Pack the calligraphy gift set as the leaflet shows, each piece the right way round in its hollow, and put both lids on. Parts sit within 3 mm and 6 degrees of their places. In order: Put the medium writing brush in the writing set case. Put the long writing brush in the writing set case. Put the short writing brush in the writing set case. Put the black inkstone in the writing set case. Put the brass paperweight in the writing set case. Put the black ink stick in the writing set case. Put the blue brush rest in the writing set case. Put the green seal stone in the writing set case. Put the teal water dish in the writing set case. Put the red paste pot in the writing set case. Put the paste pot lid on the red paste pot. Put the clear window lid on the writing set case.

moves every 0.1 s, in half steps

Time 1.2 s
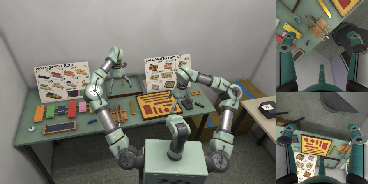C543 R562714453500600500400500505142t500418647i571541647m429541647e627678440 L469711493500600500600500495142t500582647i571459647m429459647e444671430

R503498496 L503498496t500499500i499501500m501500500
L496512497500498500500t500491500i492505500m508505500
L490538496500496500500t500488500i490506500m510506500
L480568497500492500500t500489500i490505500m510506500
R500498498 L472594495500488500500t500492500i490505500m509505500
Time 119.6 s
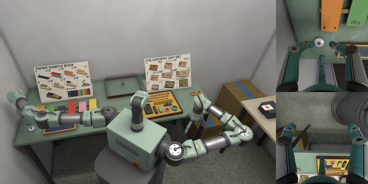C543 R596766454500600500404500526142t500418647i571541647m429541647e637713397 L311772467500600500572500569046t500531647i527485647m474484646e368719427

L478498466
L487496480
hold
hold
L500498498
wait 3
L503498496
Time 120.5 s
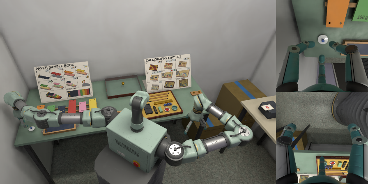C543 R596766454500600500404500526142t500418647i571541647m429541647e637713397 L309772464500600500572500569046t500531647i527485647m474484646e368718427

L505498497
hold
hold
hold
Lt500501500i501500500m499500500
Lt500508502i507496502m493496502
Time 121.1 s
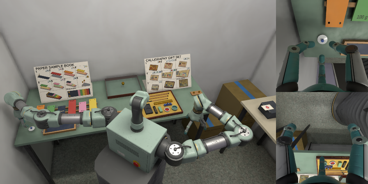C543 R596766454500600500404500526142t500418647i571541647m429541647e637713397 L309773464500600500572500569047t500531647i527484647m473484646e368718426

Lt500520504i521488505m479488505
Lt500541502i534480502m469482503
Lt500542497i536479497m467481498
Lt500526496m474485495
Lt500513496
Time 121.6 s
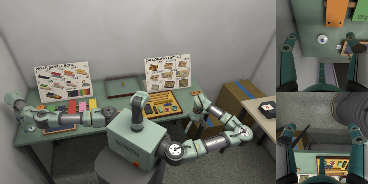C543 R596766454500600500404500526142t500418647i571541647m429541647e637713397 L309772464500600500572500569141t500579648i568461648m433461648e368718426

hold
hold
hold
L501500494t500494501i497502500m504502500
L503504492t500486500i490506500m511506500
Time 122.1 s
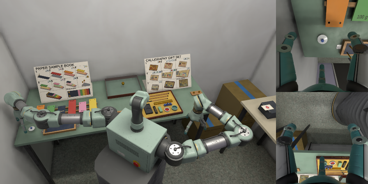C543 R596766454500600500404500526142t500418647i571541647m429541647e637713397 L309773464500600500572500569142t500582646i570460647m430459647e368718426

L503516492i490506500m510506500
L501530496t500491500i491505500m509506500
L500540500t500494500i491505500m510506500
L497546504t500495500i491505500m510506500
L498542502t500495500i491505500m510506500
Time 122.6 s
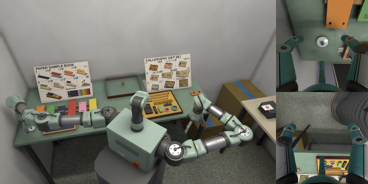C543 R596766454500600500404500526142t500418647i571541647m429541647e637713397 L309780464500600500572500569107t500564647i552470647m448470647e368722425

L500536500t500494500i491505500m510506500
L500522498t500492500i491505500m510506500
Lt500492500i490506500m510506499
Lt500491500i490506497m510506494
Lt500492500i490506492m510506490
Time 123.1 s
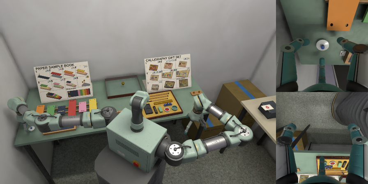C543 R596766454500600500404500526142t500418647i571541647m429541647e637713397 L309784464500600500572500569075t500552647i537478645m465480643e368726426

Lt500492500i490506488m511506488
Lt500489495i490506489m510505492
Lt500488491i490506493m510505495
Lt500488488i491505497m508505498
Lt500488490i495503499m505503499
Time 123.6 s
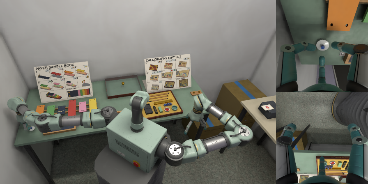C543 R596766454500600500404500526142t500418647i571541647m429541647e637713397 L309784464500600500572500569040t500534636i522487633m479488633e368726426

Lt500491495i495503500m504503500
L503504496t500493498i496502500
L505512497t500495500
L505520497t500495500
L502526498t500495500e502524498
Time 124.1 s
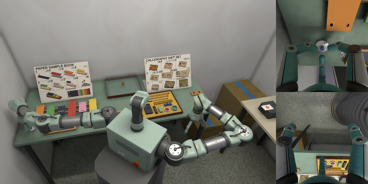C543 R596766454500600500404500526142t500418647i571541647m429541647e637713397 L310787464500600500572500569027t500523633i518490633m482490633e368727425

L500524498t500496499i498501499m503501499e502528502
L500520498t500498500i500500501m500499500e502524502
L500512498i501500500m500499500e499514504
Li501500500e500504502
Lm499500500
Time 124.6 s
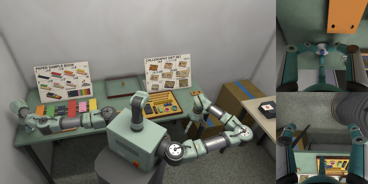C543 R596766454500600500404500526142t500418647i571541647m429541647e637713397 L310791464500600500572500569025t500520633i518490633m483489633e368731425

hold
hold
Lt500495500i496502500m504503500
hold
Lt500495500i496502500m504502500
Lt500496500i496502500m504502500
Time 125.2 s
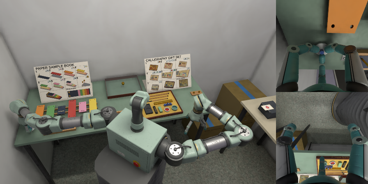C543 R596766454500600500404500526142t500418647i571541647m429541647e637713397 L310790464500600500572500569016t500515633i514492632m486492633e368730425

Lt500496500i496502500m504502500
Lt500496500i496502500m504502500
Lt500496500i496502500m501500500
Lt500499498i498501498m502501498
Lt500498497i496503496m505503496
hold
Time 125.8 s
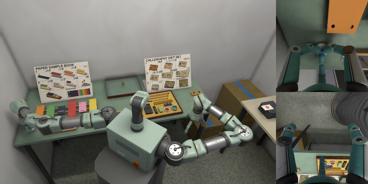C543 R596766454500600500404500526142t500418647i571541647m429541647e637713397 L310790464500600500572500569009t500512632i511494632m489494632e368731425

L500484498i496502498
L500456498t500498499m504502498
L504422503
L510394512
L523386530
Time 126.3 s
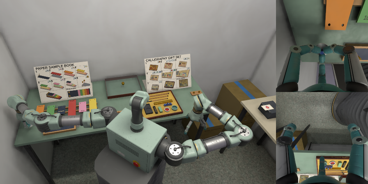C543 R596766454500600500404500526142t500418647i571541647m429541647e637713397 L310780465500600500572500570009t500512632i511494632m489494632e368723425

L541396556e501440516
L557422581e502460523
L568452599e501482531
L574476608e496492544
L580490611e498502546
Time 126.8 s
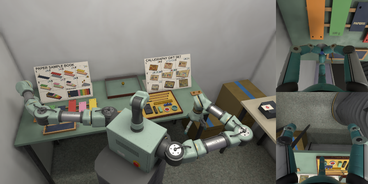C543 R596766454500600500404500526142t500418647i571541647m429541647e637713398 L323765484500600500572500569009t500512632i511494632m489494632e368715430

L584494610e497510554
L592496603
L600496592
L612498578
L621496562e500518524
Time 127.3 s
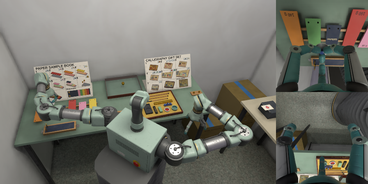C543 R596766454500600500404500526142t500418647i571541647m429541647e637713397 L343765505500600500572501569009t500512632i511494632m489494632e368717440

L631496543e499520516
L636496526e499526508
L640496510e499524506
L642498502e500526514
L641498496
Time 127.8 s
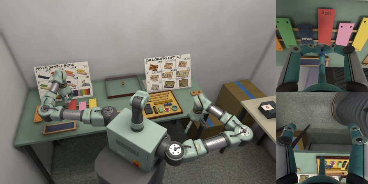C543 R596766454500600500404500526142t500418647i571541647m429541647e637713397 L372765511499600500572500569009t500512632i511494632m489494632e367721442

L641498496
L641498494
L641498494e508526556
L641496494
L641496496
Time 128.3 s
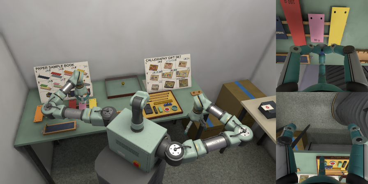C543 R596766454500600500404500526142t500418647i571541647m429541647e637713397 L399765511499600500572500569009t500512632i511494632m489494632e368726450

L641496496
L641496496e528514604
L641496494e539508614
L639496494e548500620
L639496494e560486624
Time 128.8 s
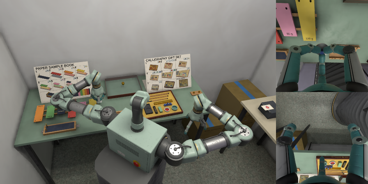C543 R596766454500600500404500526142t500418647i571541647m429541647e637713397 L432765511500600500572500569009t500512632i511494632m489494632e374728472

L639498496
L641496496
L641496494
L641496494
L641498494
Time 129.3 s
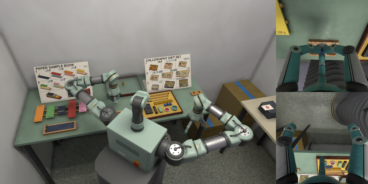C543 R596766454500600500404500526142t500418647i571541647m429541647e637713397 L461765511499600501572500569009t500512632i511494632m489494632e391721499

L641498494
L643498496e637468597
L643498494
L643496496
L641498494
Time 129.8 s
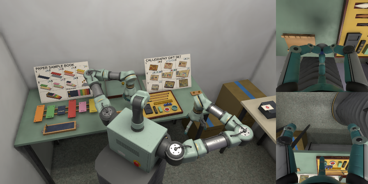C543 R596766454500600500404500526142t500418647i571541647m429541647e637713397 L491765511500600500572500569009t500512632i511494632m489494632e419714519

L639498494
L639498496
L641496496
L641496496i496502497m503503498
L641498496500500500500
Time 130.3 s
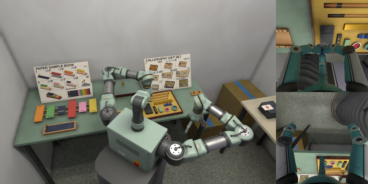C543 R596766454500600500404500526142t500418647i571541647m429541647e637713397 L521765511500600500572500569009t500512632i511494632m489494632e450713528

L639498496
L639500496
L639502496
L631512494
L618530496
